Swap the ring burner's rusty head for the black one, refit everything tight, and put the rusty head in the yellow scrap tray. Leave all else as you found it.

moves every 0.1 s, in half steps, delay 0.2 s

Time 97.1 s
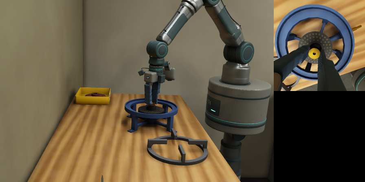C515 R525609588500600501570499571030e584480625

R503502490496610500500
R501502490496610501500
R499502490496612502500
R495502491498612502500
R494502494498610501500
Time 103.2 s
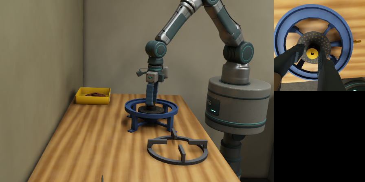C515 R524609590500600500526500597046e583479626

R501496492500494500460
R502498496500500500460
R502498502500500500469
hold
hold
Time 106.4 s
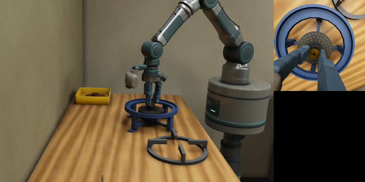C515 R519610583500600500416500446030e581483623

R503498519500610500500
R507498518500608500500
R508496516500600500500
R508496512500574500500
R506496508500546500500
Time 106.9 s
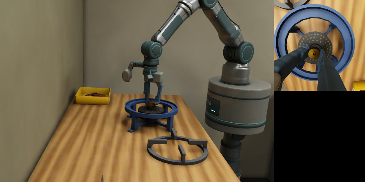C515 R519610587500600500410500543030e581482624

R503496506500522500500
hold
R502496504
hold
R502496504499498501516
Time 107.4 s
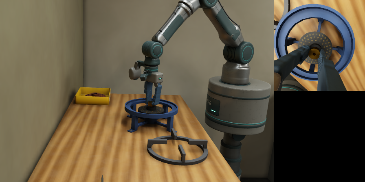C515 R520610588500600500434500575030e581482625

hold
hold
hold
R500498500500498500500
R497498503500486500500
R493498505500470500500
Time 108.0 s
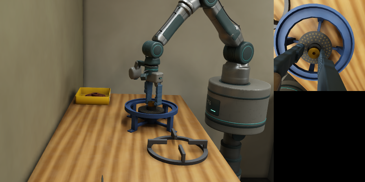C515 R520610588500600500433500574046e582481625

R490498499500438500500
R492498491500410500500
R494496485500396500500
R499496483501392502500
R502498483500390502500
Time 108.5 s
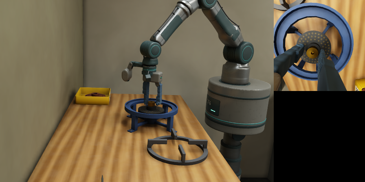C515 R518610587500600500405500531046e580483625

R506498484500390500500
R509498485500390500500
R512496488500390500500
R517496490500392500500
R519496493500392500500
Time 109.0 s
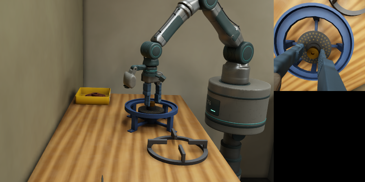C515 R518610582500600500424500435046e581484622

R519498497500390500500
R520498501500390500500
R521498503500390500500
R520496507500390500500
R518496511500390500500
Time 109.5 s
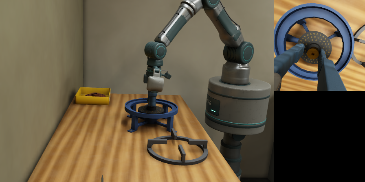C515 R523610581500600500515500401046e583483621

R515498514500392500500
R512498517500392500500
R510498521503390500500
R507496521503390501500
R502496520500390500500
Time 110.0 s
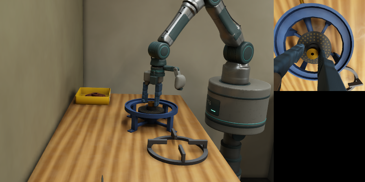C515 R527610583500600500592500461046e585480623

R498496522500390500500
R494498521502390500500
R492498518502390501500
R489498515502392501500
R487498512502394501500
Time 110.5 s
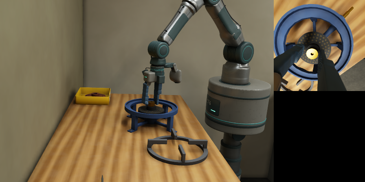C515 R526610588500600500581500558046e585479625

R484498509501400502500
R489496505500424500500
R495496504500454500460
R500496498500480500460
R500498494500494502460
